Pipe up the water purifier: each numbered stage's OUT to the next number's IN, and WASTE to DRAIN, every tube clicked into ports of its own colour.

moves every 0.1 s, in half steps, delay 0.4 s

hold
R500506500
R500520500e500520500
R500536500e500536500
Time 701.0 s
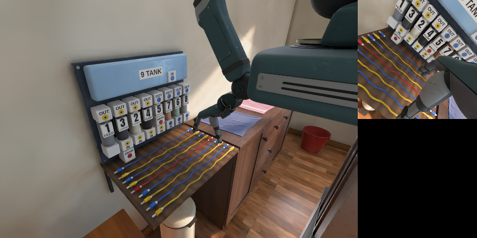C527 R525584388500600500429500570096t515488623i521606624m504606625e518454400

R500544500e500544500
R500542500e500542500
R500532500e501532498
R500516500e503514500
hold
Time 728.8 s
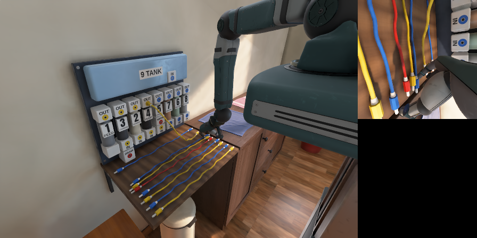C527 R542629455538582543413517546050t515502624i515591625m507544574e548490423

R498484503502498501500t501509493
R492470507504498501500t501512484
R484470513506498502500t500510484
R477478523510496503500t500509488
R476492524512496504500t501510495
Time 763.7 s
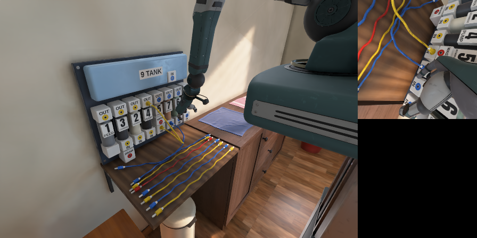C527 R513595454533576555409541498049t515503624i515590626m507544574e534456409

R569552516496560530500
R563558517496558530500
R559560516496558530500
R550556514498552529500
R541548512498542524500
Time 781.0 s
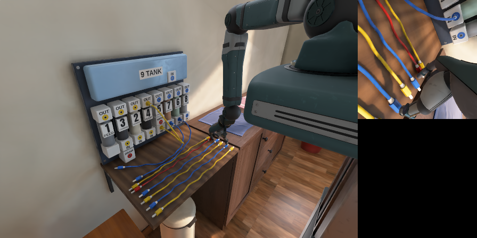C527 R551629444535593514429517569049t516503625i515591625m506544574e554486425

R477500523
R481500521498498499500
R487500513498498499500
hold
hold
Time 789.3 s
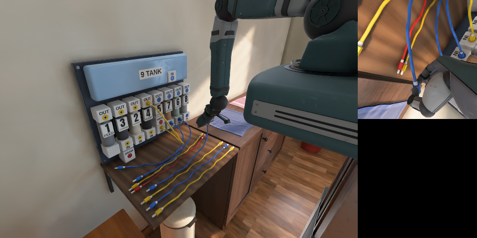C527 R534609462531556577417555493003t519534607i518559608m506545563e543473419

R457512532492466478500
R463514524494472485500
R471512518496478489500
R480510509496484492500
R485506506498488493500
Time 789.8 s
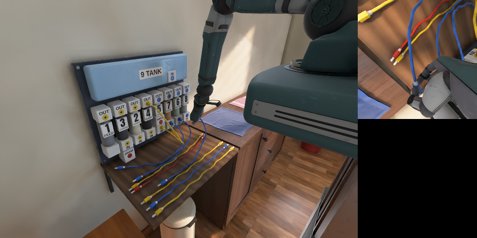C527 R523608472519558579443572460003t519534607i518559609m506545563e540472418

hold
R497502500500498500500
hold
hold
R496498502507490501500
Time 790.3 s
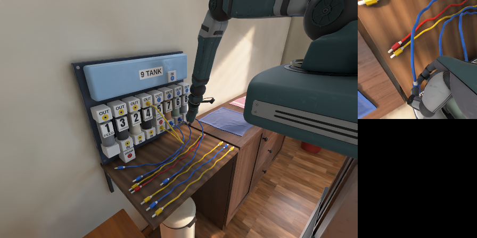C527 R518610475512559580455574451003t519534607i518559609m506545563e538475417

R493498505514480498500
R493498505518478497500
R493498505517480498500
R492498507511486499500
R492498507
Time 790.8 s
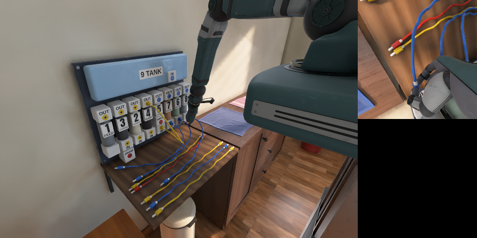C527 R517610476507555583458577452003t519534607i518559609m506545563e538476417

R494498508
R494500508
R494500508
R493500505500498500500
R495500503
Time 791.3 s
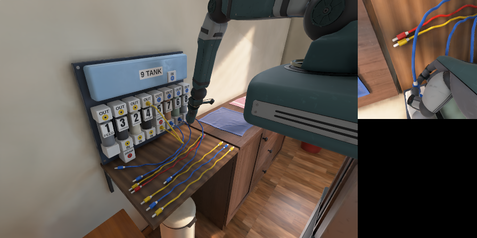C527 R515609478499548588464582455003t519534607i518559609m506545563e537477417

R496500505
hold
hold
hold
R496498505
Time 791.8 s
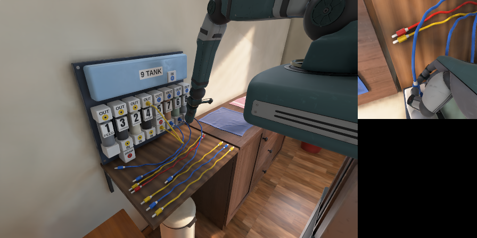C527 R513609479498548588464582455003t519534607i518559609m506545563e537478417

R493496509
R490496513
R488494516
R486494517
R487492520
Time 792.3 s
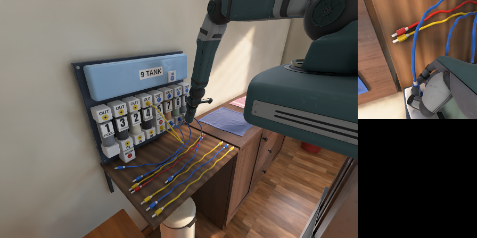C527 R513609480498548588464582454003t519534607i518559608m506545563e537478417

R484490523
R483490522t501526480i507470475
R485490519502498501500
Rt501525481i507470476
hold
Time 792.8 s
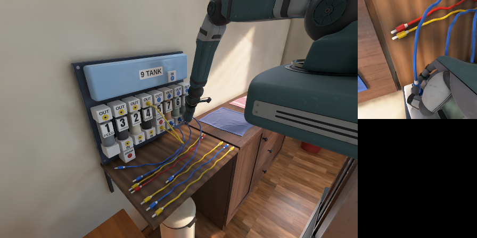C527 R511609482498549587465581454001t521537606i518561609m506545563e537479417

hold
R495494506t500514492i503482490
R500498500502502501500t499500500i500499500
R500500500t500498500i500502500
Rt500496501i499504500
Rt499493501i499505499m500499503
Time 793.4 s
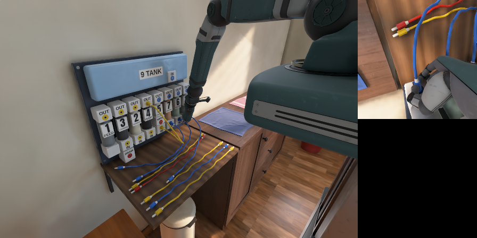C527 R511609483498549587465582453000t521538605i518561609m506545563e537479417

R500498497500500500500t498492502i499504499m500500506
R495482478500498500500t497496500i499501499m500500506
R491460457499496502500i500499499m500500506
R495434439498506506500m500499505
R500414429494520513500m500499504
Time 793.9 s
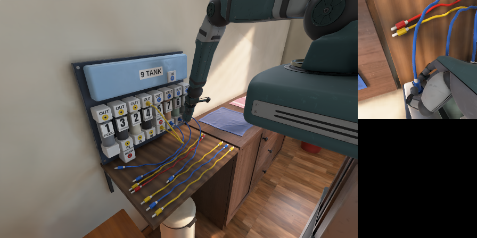C527 R511609483498548588465582454008t521532607i518565609m506544565e537479417

R501404419491532521500
R498406416487540526500
R490414416483544528500
R480422413482546529500
R470430409479546532500
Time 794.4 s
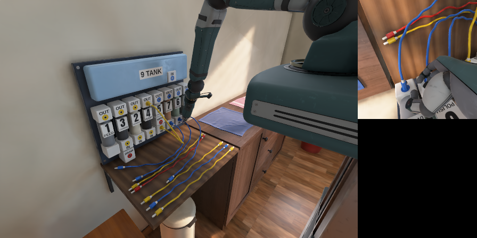C527 R510596471500550587458579455010t518529606i518565608m506543573e535464413

R461436408478546531500
R454442407475546531500
R450448406472546532500
R447456406472546532500
R442466405471546533500
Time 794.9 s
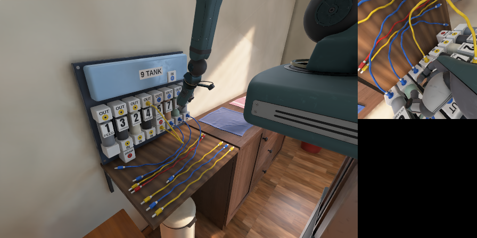C527 R506573445518566573422555470010t518529606i517565608m506543574e535436394

R437482406471546536500
R431502410473544537500
R427528421473542537500
R426552433471540536500
R426572446470540535500
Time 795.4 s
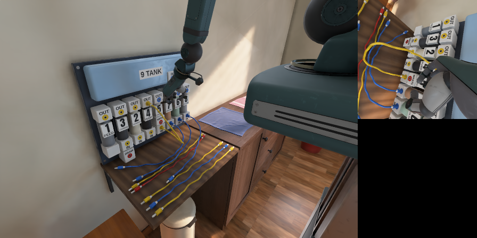C527 R493562420521586546403525498010t518529606i517565608m506543574e533426379

R427584457469538532500
R433592465469538529500
R438598471468538528500
R442602477466538527500
R445606479467538525500
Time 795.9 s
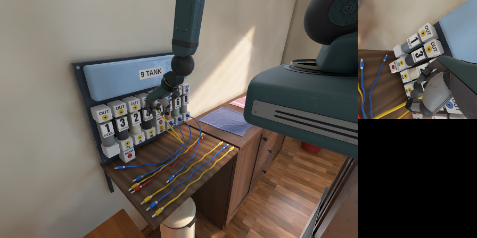C527 R474574402503599516405497532010t518529606i517565608m506543574e517439377

R448608482467538525500
R450606483466536524500
R457594486470532522500
R465580490473528517500
R475560493480520512500
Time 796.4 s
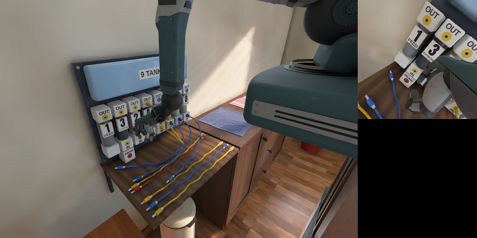C527 R459598395482598491422492562010t518529606i517565608m506543574e504462379

R483540496488512508500
R493520499495506506500
hold
hold
hold
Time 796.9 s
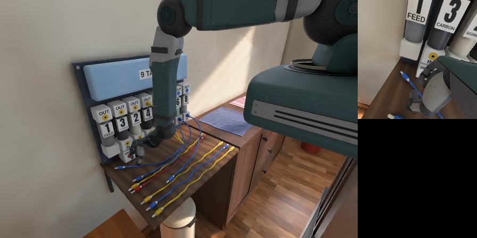C527 R447621390461588473443500582010t518529606i517565608m506543574e499490377

Ri503493502
Ri503492502
Ri503503504
Ri501507505m500500501
Ri500508505
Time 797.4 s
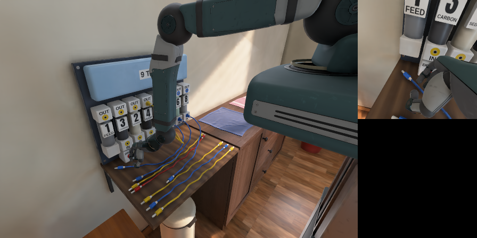C527 R446622390459587473445499583010t518529606i518564609m506543574e499491377

Ri500505504
Ri500505504
Ri500505504
Ri500505503
Ri500505503
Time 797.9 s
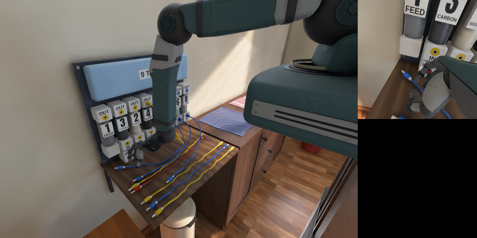C527 R446622390459587473445499583012t518529606i521568616m506543574e499491377

Ri500505503
Ri500505503
R500502500i500505502
R498506499501500506500i500506502
R498510499504500511500i500506502
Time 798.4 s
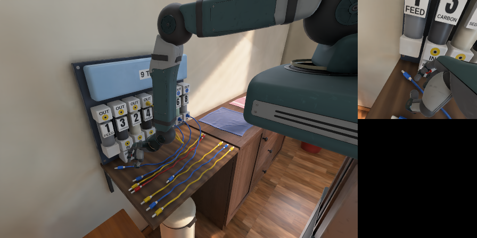C527 R446622390459587473445499583016t518529606i521576621m506543574e499491377

R498514499506500515500i500506501
R497518500508500519500i500506501
R498520499507500521500i500506501
R497520500507502521500i500505501
R497522500505502519500i500505500
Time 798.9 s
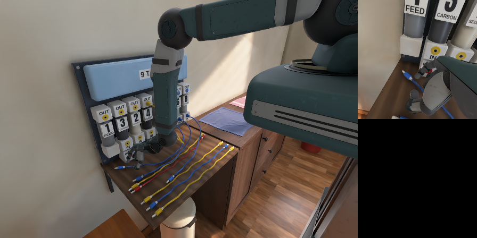C527 R446624390453585475445494583021t518529606i521585625m506543574e499496376

R498524503506500518500i500506500
R496522505506500515500i500506500
R497518508i500505500
R498516506498502496500
R500516503492500484500
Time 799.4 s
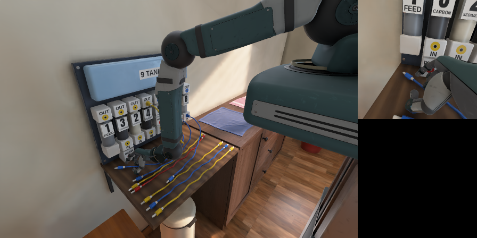C527 R444630390439577481448479583025t518529606i521595626m506543574e501509375

R502506494491500480500
R503496487490498477500
R502490484490496477500
R504490482492496478500
R507492478492496484500
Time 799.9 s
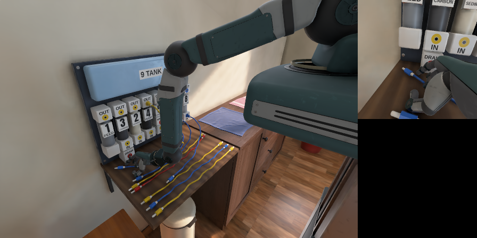C527 R444634390443579479447485583027t518529606i521600626m506543574e501511375

R513494474494496488500
R515494471497496490500
R514494473496496492500
R508496483
R503500492500498497500
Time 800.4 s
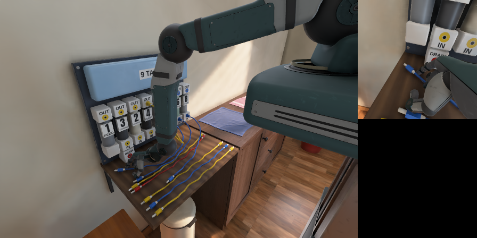C527 R446632385458586471443500582027t518529606i521600626m506543574e498501374

hold
hold
R499484502i494493500
R498470506499502502500i494487494
R496470515500504503500i496487493
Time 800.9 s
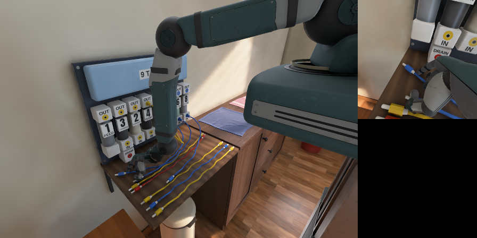C527 R448631381462587469441503581027t518529606i521600626m506543574e497499372

R495480522500504503500i500487483
R494494526502504501500i501489486
R494508526500504503500i501490491
R495512522500504503500t499496500i501490497
R498512519t499495500i500494500
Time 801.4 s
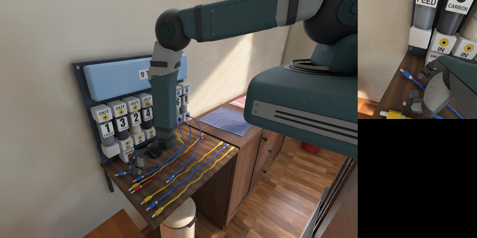C527 R448626383461587470443502582020t518529606i515585620m506543574e497495373

R498510516502502501500t500504498i501494497m500500498
R500508510t500501500i500496500m500501500
R499504504t500502500i500496500
Rt500505498i501493498m500500499
Rt502518492i503482491m500500497
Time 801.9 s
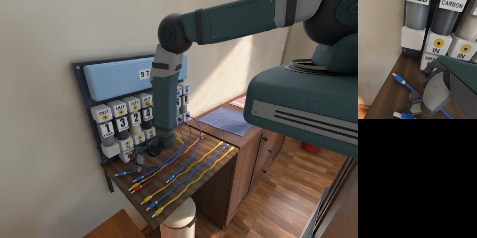C527 R446628389458586472445501584015t517526606i517569607m506543574e499497376

R502500501t501502499i501496499m500499500
Rt500494503i499506504m500500502
hold
R491500498498504506500
R476502491490510515500
